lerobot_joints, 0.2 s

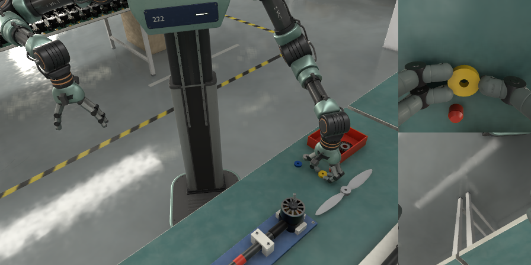R joints -19 80 136 69 -83 -45, 321 -352 294, 0 0 -100, 0 100 0, 126, tips 0 -75 146, 12 74 147, -12 74 147. L joints -3 27 75 28 -73 27, 375 434 0, -1 0 -100, -83 -56 0, 22, tips 0 21 129, 12 -18 130, -12 -18 130. Torso joints 889. Base. Camera 1121 46 868, -77 -3 -64, 4 99 -10
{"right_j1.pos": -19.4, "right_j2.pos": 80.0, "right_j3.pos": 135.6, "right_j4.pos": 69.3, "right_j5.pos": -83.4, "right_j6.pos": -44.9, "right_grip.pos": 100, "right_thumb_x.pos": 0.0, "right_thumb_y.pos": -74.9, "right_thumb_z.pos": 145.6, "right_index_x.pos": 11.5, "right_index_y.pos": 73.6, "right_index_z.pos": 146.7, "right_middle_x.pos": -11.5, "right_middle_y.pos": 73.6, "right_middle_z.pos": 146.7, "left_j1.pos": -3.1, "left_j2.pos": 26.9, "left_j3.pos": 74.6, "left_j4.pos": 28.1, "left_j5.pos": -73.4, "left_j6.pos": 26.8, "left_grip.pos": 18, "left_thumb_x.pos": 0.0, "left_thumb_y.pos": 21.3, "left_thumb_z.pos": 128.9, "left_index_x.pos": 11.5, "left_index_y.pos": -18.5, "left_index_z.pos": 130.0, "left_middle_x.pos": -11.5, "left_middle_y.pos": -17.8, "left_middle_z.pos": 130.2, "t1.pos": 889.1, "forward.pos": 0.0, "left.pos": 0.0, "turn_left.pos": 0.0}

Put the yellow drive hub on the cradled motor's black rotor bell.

{"right_j1.pos": -19.4, "right_j2.pos": 80.1, "right_j3.pos": 135.6, "right_j4.pos": 69.3, "right_j5.pos": -83.3, "right_j6.pos": -44.9, "right_grip.pos": 100, "right_thumb_x.pos": 0.0, "right_thumb_y.pos": -74.9, "right_thumb_z.pos": 145.6, "right_index_x.pos": 11.5, "right_index_y.pos": 73.6, "right_index_z.pos": 146.8, "right_middle_x.pos": -11.5, "right_middle_y.pos": 73.6, "right_middle_z.pos": 146.8, "left_j1.pos": -3.4, "left_j2.pos": 27.2, "left_j3.pos": 75.6, "left_j4.pos": 28.3, "left_j5.pos": -74.1, "left_j6.pos": 27.2, "left_grip.pos": 6, "left_thumb_x.pos": 0.0, "left_thumb_y.pos": 18.7, "left_thumb_z.pos": 128.2, "left_index_x.pos": 11.5, "left_index_y.pos": -15.5, "left_index_z.pos": 129.0, "left_middle_x.pos": -11.5, "left_middle_y.pos": -15.7, "left_middle_z.pos": 129.5, "t1.pos": 889.1, "forward.pos": 0.0, "left.pos": -0.1, "turn_left.pos": 0.0}
